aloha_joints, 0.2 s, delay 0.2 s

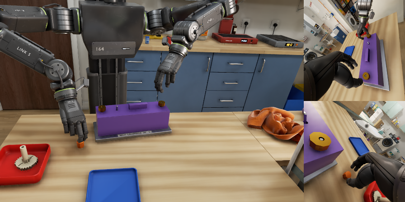R joints 104 52 -125 116 49 -44 68, 517 -183 43, 0 -1 -100, 96 28 0, 28, tips 12 19 104, 20 60 105, 5 60 105, -8 34 55, -18 33 49. L joints 124 49 -125 120 97 -37 14, 468 109 164, -1 2 -100, -60 80 2, 35, tips 13 -16 104, 20 -63 105, 5 -64 105, -9 -34 56, -18 -32 50. Torso joints 713. Base. Camera 1121 -180 481, -83 32 -47, 32 94 7
[2.171, 0.848, -2.188, 2.091, 1.691, -0.650, 0.240, 0.43, 0.013, -0.016, 0.104, 0.020, -0.063, 0.105, 0.005, -0.064, 0.105, -0.009, -0.034, 0.056, -0.018, -0.032, 0.050, 1.808, 0.915, -2.176, 2.020, 0.856, -0.768, 1.187, 0.35, 0.012, 0.019, 0.104, 0.020, 0.060, 0.105, 0.005, 0.060, 0.105, -0.008, 0.034, 0.055, -0.018, 0.033, 0.049, 0.713, 0.000, 0.000, 0.000]

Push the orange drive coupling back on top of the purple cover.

[2.193, 0.802, -2.124, 2.214, 1.252, -0.903, 1.154, 0.44, 0.013, -0.016, 0.104, 0.020, -0.063, 0.105, 0.005, -0.064, 0.105, -0.009, -0.034, 0.056, -0.018, -0.032, 0.049, 1.810, 0.914, -2.175, 2.022, 0.857, -0.770, 1.189, 0.35, 0.013, 0.019, 0.104, 0.020, 0.060, 0.105, 0.005, 0.061, 0.105, -0.008, 0.034, 0.055, -0.018, 0.033, 0.050, 0.712, 0.000, 0.000, 0.000]
